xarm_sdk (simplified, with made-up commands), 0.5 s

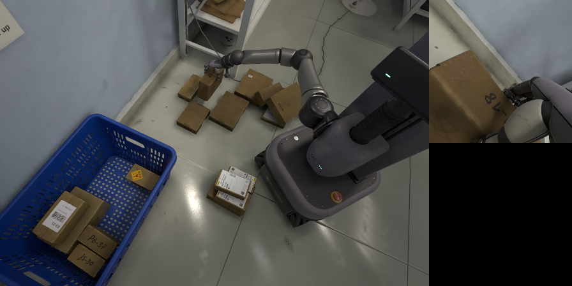R 242 -679 184, 8 -5 -100, 61 -79 9, 63, tips 14 1 106, 17 78 107, 3 75 105, -11 75 103. Base. Camera 686 84 1104, -27 -37 -89, -90 43 10
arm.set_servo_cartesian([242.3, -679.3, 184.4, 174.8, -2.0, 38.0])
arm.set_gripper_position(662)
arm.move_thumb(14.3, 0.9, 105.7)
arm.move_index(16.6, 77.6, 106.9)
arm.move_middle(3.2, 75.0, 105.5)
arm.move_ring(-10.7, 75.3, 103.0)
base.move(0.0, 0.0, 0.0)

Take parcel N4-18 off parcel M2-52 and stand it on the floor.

arm.set_servo_cartesian([243.1, -678.7, 135.0, 174.9, 0.9, 39.0])
arm.set_gripper_position(504)
arm.move_thumb(12.3, 28.9, 104.7)
arm.move_index(16.7, 67.2, 108.0)
arm.move_middle(3.2, 63.0, 104.5)
arm.move_ring(-10.5, 69.7, 103.1)
base.move(-0.1, 0.1, 0.0)
